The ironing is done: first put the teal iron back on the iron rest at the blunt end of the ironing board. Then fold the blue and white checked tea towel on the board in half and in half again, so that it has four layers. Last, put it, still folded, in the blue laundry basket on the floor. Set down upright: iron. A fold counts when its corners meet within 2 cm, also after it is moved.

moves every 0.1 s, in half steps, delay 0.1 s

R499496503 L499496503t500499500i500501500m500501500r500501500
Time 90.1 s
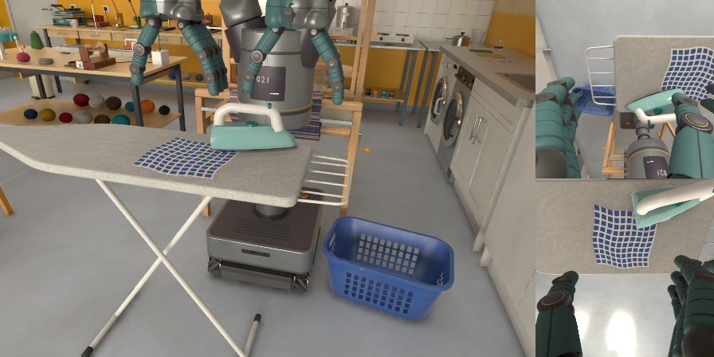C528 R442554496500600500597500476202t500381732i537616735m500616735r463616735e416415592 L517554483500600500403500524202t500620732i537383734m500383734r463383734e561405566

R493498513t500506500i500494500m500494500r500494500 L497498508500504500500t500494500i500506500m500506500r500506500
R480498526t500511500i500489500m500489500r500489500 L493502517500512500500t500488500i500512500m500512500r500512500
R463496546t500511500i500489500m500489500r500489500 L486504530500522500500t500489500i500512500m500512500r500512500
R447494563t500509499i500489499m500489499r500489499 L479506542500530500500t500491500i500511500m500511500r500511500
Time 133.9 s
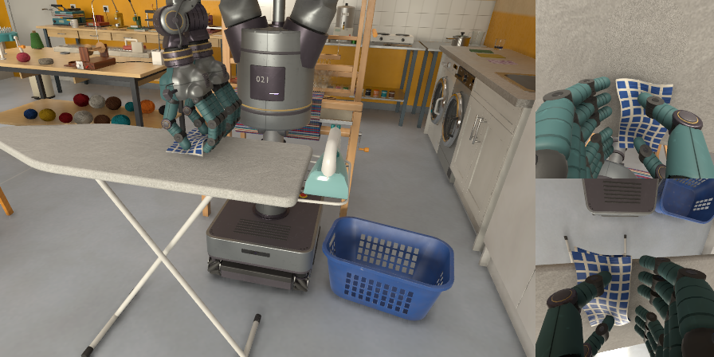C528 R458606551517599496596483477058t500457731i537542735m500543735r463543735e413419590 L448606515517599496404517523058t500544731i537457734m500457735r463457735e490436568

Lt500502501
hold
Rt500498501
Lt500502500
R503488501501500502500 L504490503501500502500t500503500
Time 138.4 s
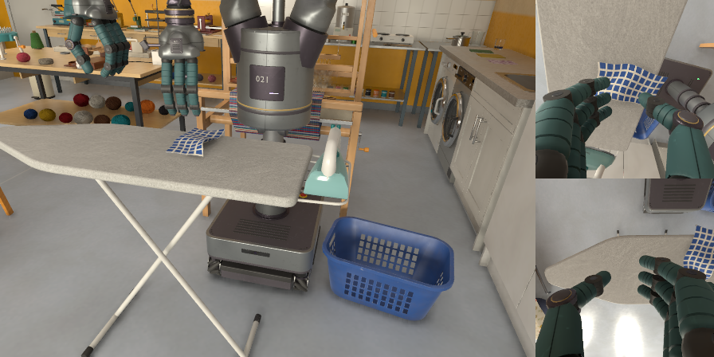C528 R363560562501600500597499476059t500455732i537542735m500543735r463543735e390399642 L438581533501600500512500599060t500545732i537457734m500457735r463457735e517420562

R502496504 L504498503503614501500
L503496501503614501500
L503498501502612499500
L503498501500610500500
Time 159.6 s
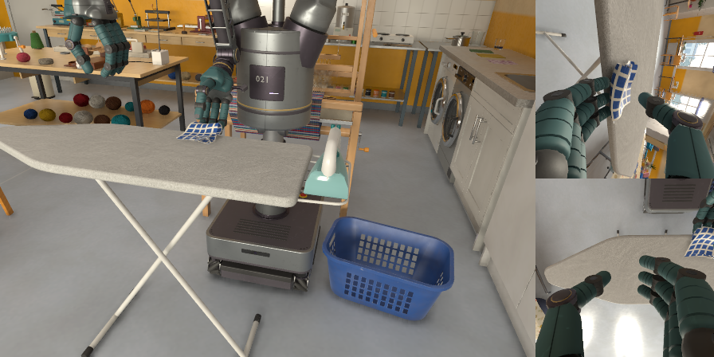C528 R363560562501600500597499476059t500455732i537542735m500543735r463543735e390400641 L445605561480554418487416448059t500545732i537457735m500458735r463457735e459454594

hold
hold
hold
L502498504t500496500i500503500m500504500r500503500
L503500505t500490500i500509500m500510500r500509500
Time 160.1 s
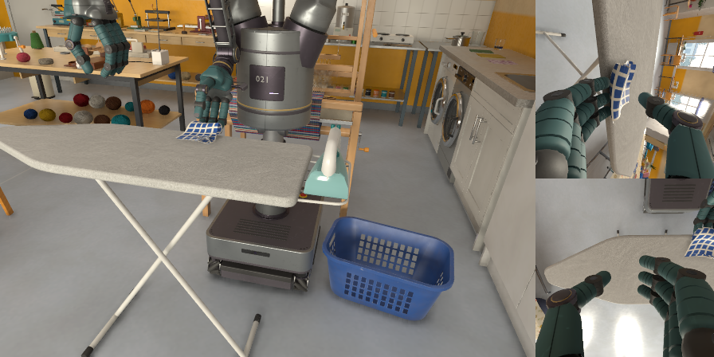C528 R362560562501600500597499476059t500455732i537542735m500543735r463543735e390400641 L445604561480554418487416448059t500545732i537457735m500458735r463457735e459453594

L503500505t500487500i500512500m500513500r500512500
L503500505t500487500i500513500m500513500r500513500
L502500504t500487500i500513500m500501499r500513500
L504500503t500497499i500502499m500505498r500502499
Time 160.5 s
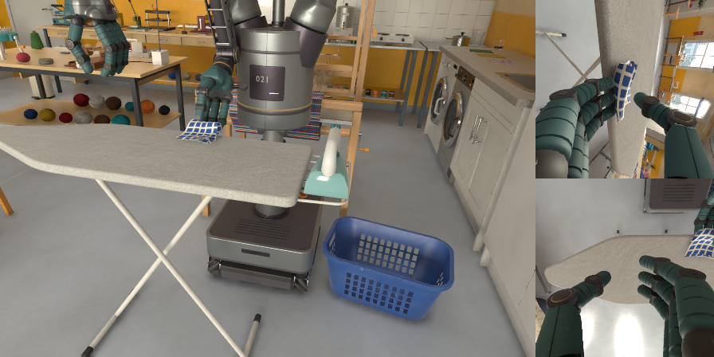C528 R362560562501600500597499476059t500455732i537542735m500543735r463543735e390400641 L445605562480554418487416448038t500533732i537469735m500467736r463469735e459454594

L505502504t500494498i500503499m500507499r500503499
Lt500497500i500503500m500503500r500503500
L503500505t500496500m500504500
L503500505i500504500m500505500r500504500
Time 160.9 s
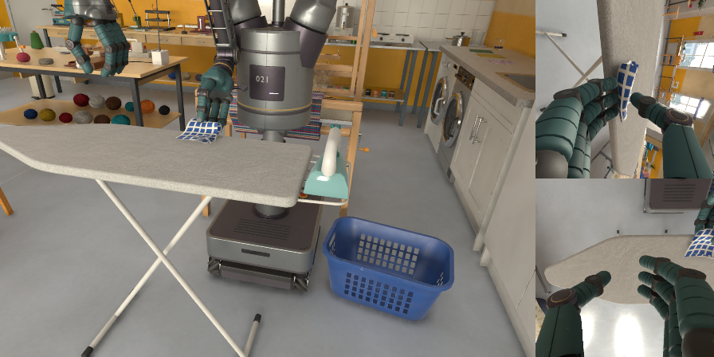C528 R362560562501600500597499476059t500455732i537542735m500543735r463543735e390400641 L445606562480554418487416448023t500526731i537475734m500474734r463475734e458455595

L503502505i500503500r500503500
L503500505t500499500i500501500m500501500r500501500
L503500505t500490496i500505498m500503498r500505498
L503500505t500483493i500509497m500507497r500509497
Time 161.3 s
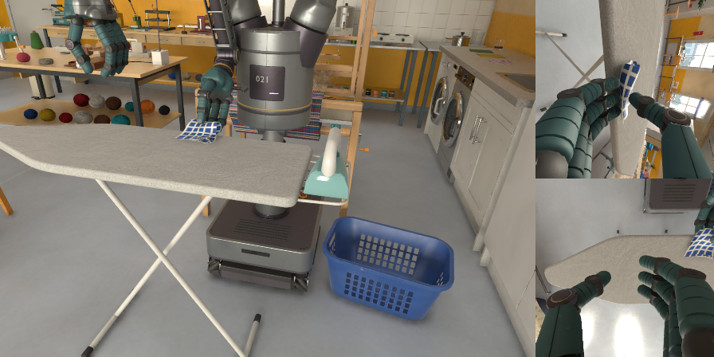C528 R362560562501600500597499476059t500455732i537542735m500543735r463543735e390400641 L445606563480554418487416448018t500523731i537479734m500477734r463479735e458456595

Lt500486495i500507498m500506498r500507498
Lt500494498i500503499m500503499r500503499
Lt500500501i500500501m500501500r500500501
Lt500502502i500499501m500500501r500499501
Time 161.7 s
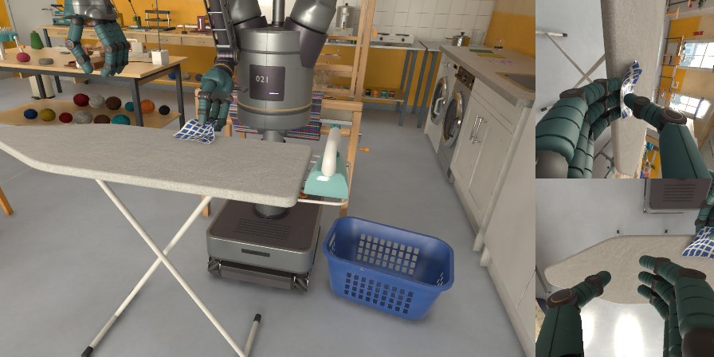C528 R362560562501600500597499476059t500455732i537542735m500543735r463543735e390400641 L445607564480554418487416448003t500512728i537485732m500481733r463485732e457456595

Lt500504502i500498501r500498501
Lt500504502
Li500499501
Lt500508502i500496501m500499501r500496501
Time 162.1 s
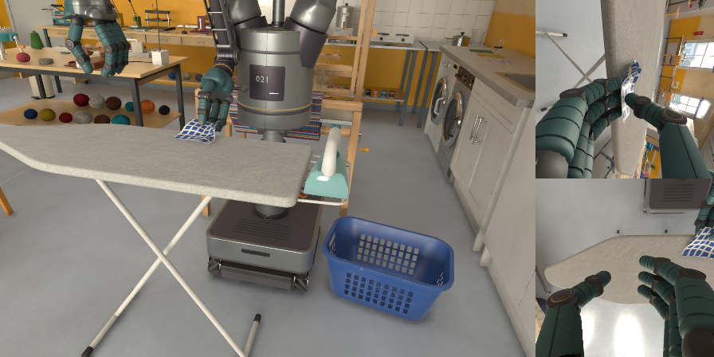C528 R362560562501600500597499476059t500455732i537542735m500543735r463543735e390400641 L445607564480554418487416448007t500516730i537483733m500480734r463483733e457456595

Li500496501
hold
hold
Lt500481494i500507500m500514494r500507500
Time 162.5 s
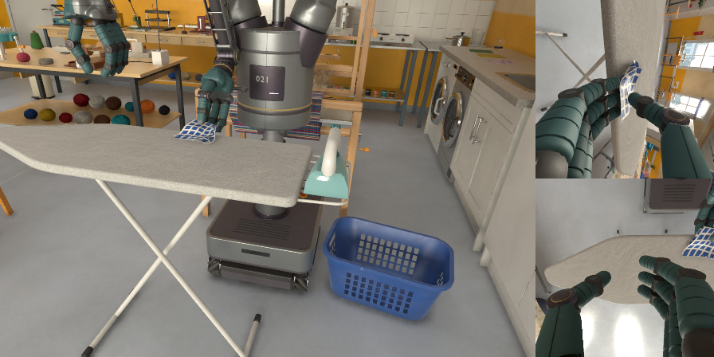C528 R362560562501600500597499476059t500455732i537542735m500543735r463543735e390400641 L445607564480554418487416448015t500522731i537480734m500479735r463480734e457456595

hold
Lt500482494m500514494
Lm500514494
hold
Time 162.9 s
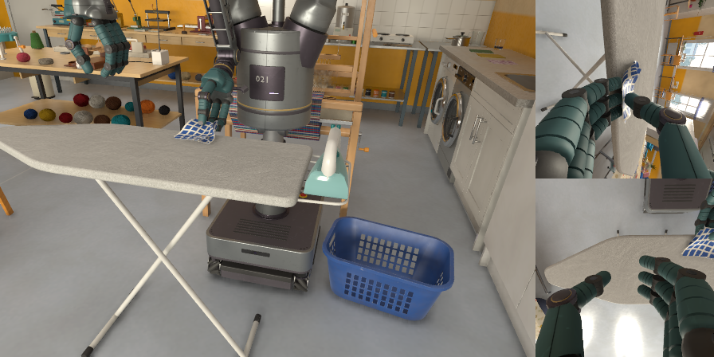C528 R362560562501600500597499476059t500455732i537542735m500543735r463543735e390400641 L445607564480554418487416448001t500514730i537485735m500484732r463485735e457456595

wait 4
L503486496508500498500
L501476493514500497500
L501464488521500496500
L501464488524500494500
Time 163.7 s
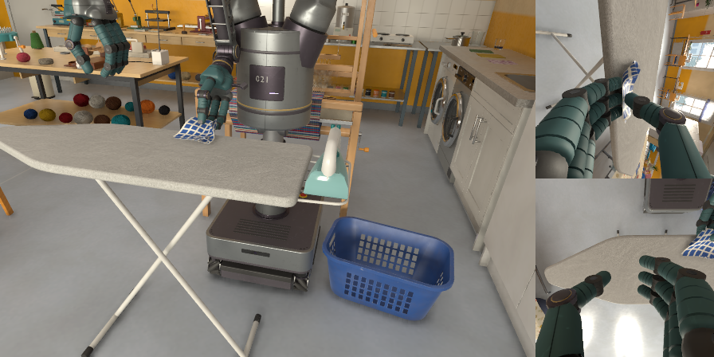C528 R362560562501600500597499476059t500455732i537542735m500543735r463543735e390400641 L445604562481560423485420441001t500514730i537485735m500484732r463485735e464447591

L500460487524500494500
L498462488524500494500
L498462488524500494500
L497464486524500494500
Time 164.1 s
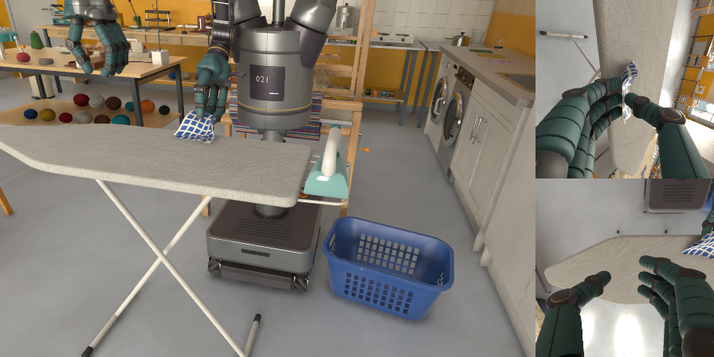C528 R362560562501600501597499476059t500455732i537542735m500543735r463543735e390400641 L445597560484573434482432429001t500514730i537485735m500484732r463485735e479430583

L497464486525500496500m500514494
L499466485525498496500
L499466485524498494500
L498466483524500494500
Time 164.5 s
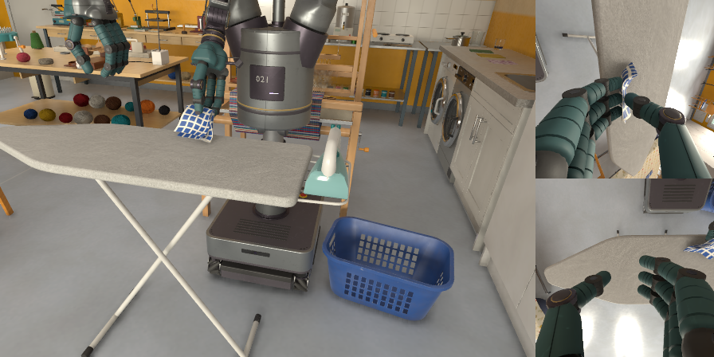C528 R363560562501600501597499476059t500455732i537542735m500543735r463543735e390400641 L444592558487583445480444420001t500513730i537485735m500484732r463485735e491420580

L498466483524500494500
L500468482525500496500
L501468484525500496500e558478481
L503466485524500494500e560486476
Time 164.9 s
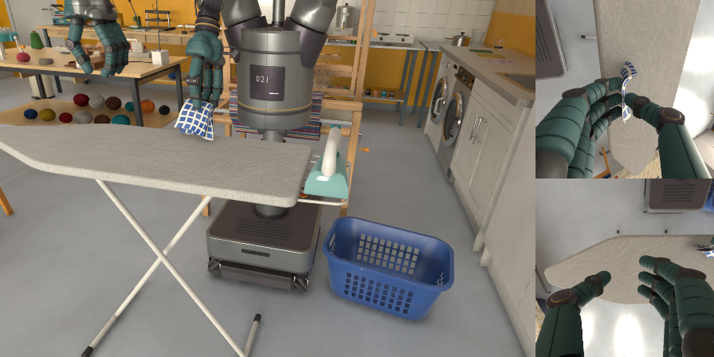C528 R362560562501600501597499476059t500455732i537542735m500543735r463543735e390400641 L443586555491591460478459412001t500513730i537485735m500484732r463485735e504410579

L508464489524500494500
L512464489526498493500
L516462492529498494500
L521462493529500494500
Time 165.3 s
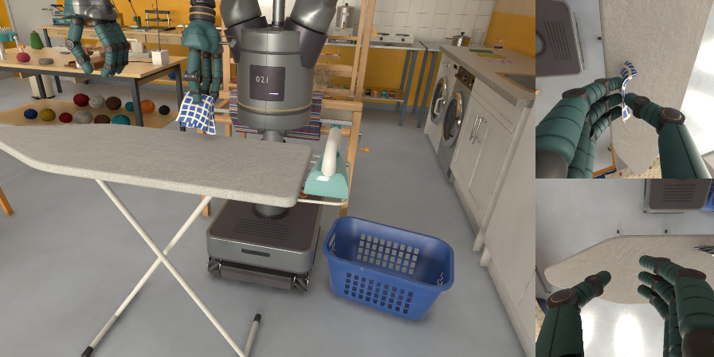C528 R362560562501600500597499476059t500455732i537542735m500543735r463543735e390400642 L445579553495597476477475406001t500513730i537485735m500484732r463485735e517407574

L524464494529500494500
L525466496529500494500
L521472498524498494500m500514494
L515478499518500495500
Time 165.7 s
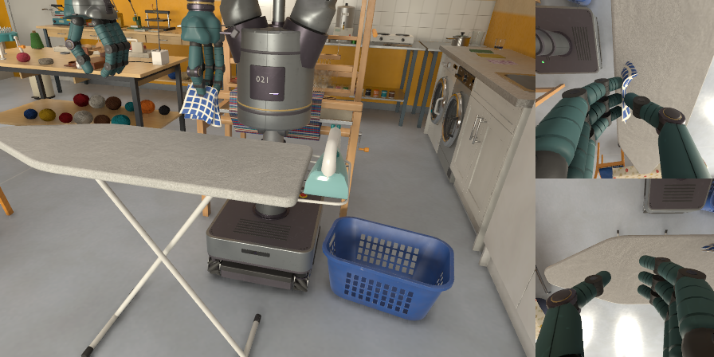C528 R363560562501600500597499476059t500455732i537542735m500543735r463543735e390400642 L449572552498600495476494403001t500513730i537485735m500484733r463485735e532410564

L510488502510500497500
R502496504 L506496503
hold
hold
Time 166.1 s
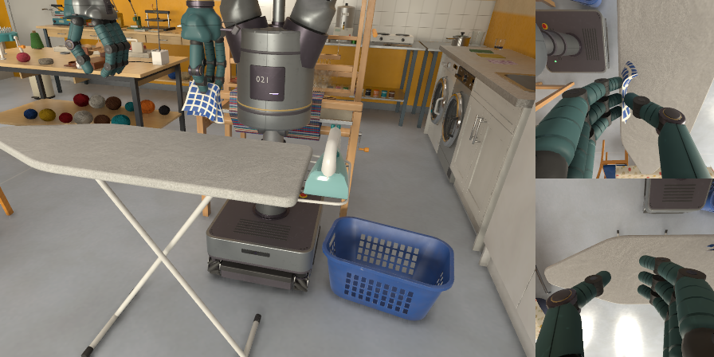C528 R362560562501600500597499476059t500455732i537542735m500543735r463543735e390400642 L450570552500600501476501403001t500513730i537485735m500484733r463485735e537413561

hold
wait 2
R503476501 L525496501500496500500
R503454501 L552492500500492500500
R503424501 L584490497500486500500
